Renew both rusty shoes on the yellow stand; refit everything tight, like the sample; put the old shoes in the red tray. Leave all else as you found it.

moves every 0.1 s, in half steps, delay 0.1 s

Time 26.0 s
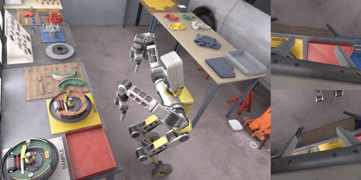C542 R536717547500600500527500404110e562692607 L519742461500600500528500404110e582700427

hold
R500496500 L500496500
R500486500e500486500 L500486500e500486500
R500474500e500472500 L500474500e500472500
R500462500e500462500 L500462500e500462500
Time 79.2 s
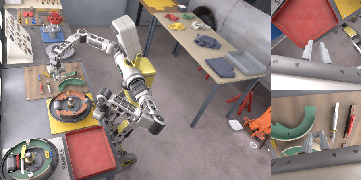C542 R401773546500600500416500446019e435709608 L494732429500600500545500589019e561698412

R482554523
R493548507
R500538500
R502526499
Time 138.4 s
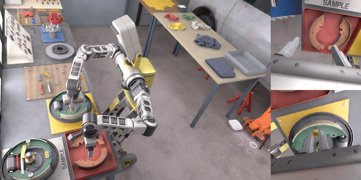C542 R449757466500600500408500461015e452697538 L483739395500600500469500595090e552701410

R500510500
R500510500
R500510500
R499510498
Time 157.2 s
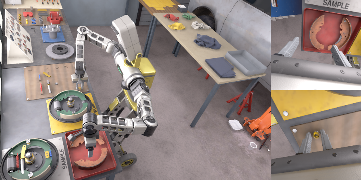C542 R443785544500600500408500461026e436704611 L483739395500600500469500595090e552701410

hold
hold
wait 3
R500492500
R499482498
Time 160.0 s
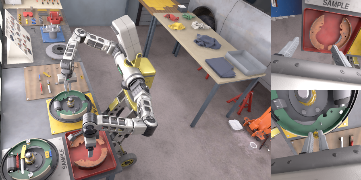C542 R430758509500600500408500461015e435693580 L483739395500600500469500595090e552701410

R501510502
R501512502
R500510500
R500510500
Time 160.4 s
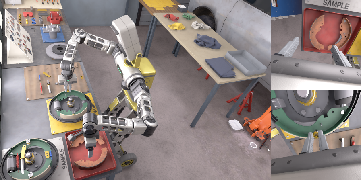C542 R430760509500600500408500461015e435694580 L483739395500600500469500595090e552701410

R500510500
R500512500
R500510500
R500510500
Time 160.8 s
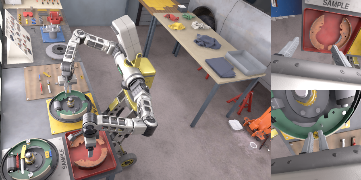C542 R430762509500600500408500461015e434695580 L483739395500600500469500595090e552701410

R500510500
R500508500
hold
hold
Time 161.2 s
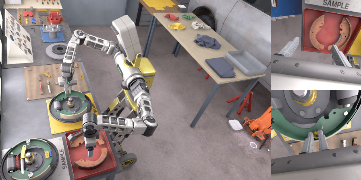C542 R430764509500600500408500461015e434696580 L483739395500600500469500595090e552701410

hold
R500500500500500500511
hold
hold
hold
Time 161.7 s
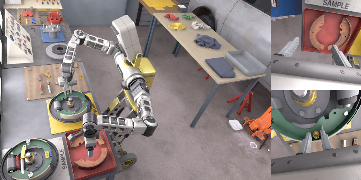C542 R430764509500600500408500461026e434696580 L483739395500600500469500595090e552701410

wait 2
R500488500
R498472501500498500500
R491458509500490500500
R482456523500480500506e505478524
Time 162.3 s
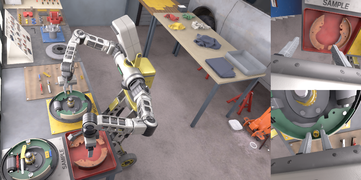C542 R430761509500600500408500460026e434695580 L483739395500600500469500595090e552701410

R462474547500462500500
R447498567500446500500
R443522575500442500500
R444534572500444500500
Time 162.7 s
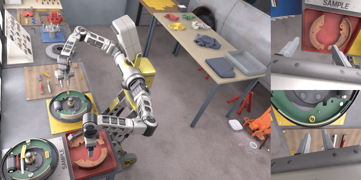C542 R423756518500600500422500438032e434694589 L483739395500600500469500595090e552701410

R444542570500444500500
R446546568500442500500
R446548568500442500500
R447548567501442502500e505524538
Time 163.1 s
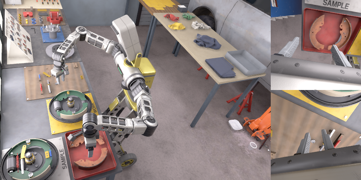C542 R411764534500600500455500411032e434701602 L483739395500600500469500595090e552701410

R449548563501446502500e506522533
R455548557500454500500e505526528
R471544538500468500500e503524518
R486538518500480500500e500514503
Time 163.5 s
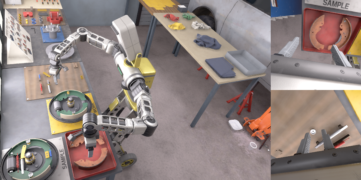C542 R400775548500600500492500400032e435707609 L483739395500600500469500595090e552701410

R496522505500490500500e498508497
hold
hold
R500500500
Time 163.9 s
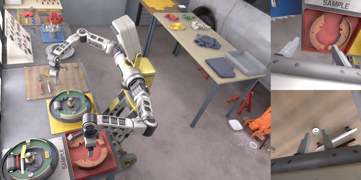C542 R398780550500600500502500400032e435709610 L483739395500600500469500595090e552701410

R500502500
R500508500
R499514498
R499520498
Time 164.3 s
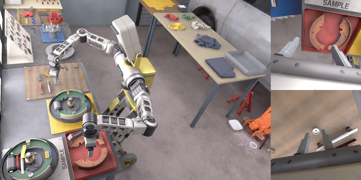C542 R398781550500600500502500400032e435710610 L483739395500600500469500595090e552701410

R500524500
R500522500
R500518500
R500512500
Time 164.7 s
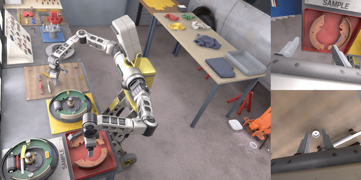C542 R398786550500600500502500400032e435712609 L483739395500600500469500595090e552701410

hold
hold
hold
R500500500500500500468
hold
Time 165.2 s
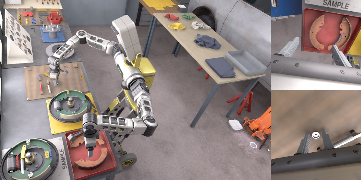C542 R398787550500600500502500400032e435712609 L483739395500600500469500595090e552701410

hold
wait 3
R500492500
R502480499
R505460494
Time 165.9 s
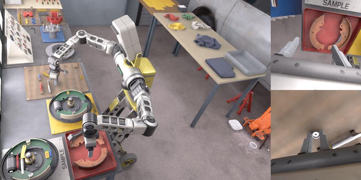C542 R398786550500600500502500400019e435712609 L483739395500600500469500595090e552701410

R511446485
R526442467
R543446447
R552450436
